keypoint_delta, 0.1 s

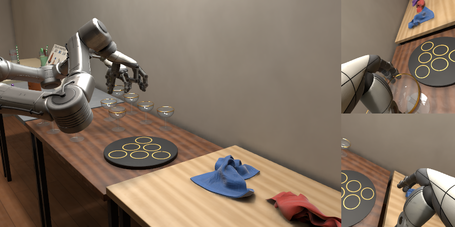R -159 355 1343, 0 100 0, 93 0 38, 104, tips 9 -10 133, 26 112 135, 7 113 135, -11 43 71. L -248 464 1756, -1 100 1, -94 -1 33, 77, tips 11 -2 134, 26 -95 136, 7 -95 135, -11 -46 60. Base. Camera 696, 0 32 95, 100 0 0

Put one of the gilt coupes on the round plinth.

R500500500t500500500m500500500r500500500 L535503455518501500485499496t498483500i499510500m500508499r500500500 B500500500
